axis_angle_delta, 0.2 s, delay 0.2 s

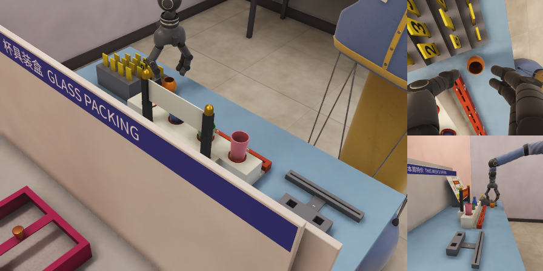R 653 -451 98, -1 0 -100, -99 12 1, 64, tips 0 -44 176, 15 43 178, -15 43 178. Base. Camera 1329 680 942, -45 -61 -65, -83 56 6

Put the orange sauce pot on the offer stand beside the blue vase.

position: -0.1 -0.4 -0.6; rotation: -0.02 -0.04 1.00 2.1; gripper: 6.4; thumb: 0.0 0.0 0.0; index: 0.0 0.0 0.0; middle: 0.0 -0.1 0.0
base: 0.0 0.0 0.0
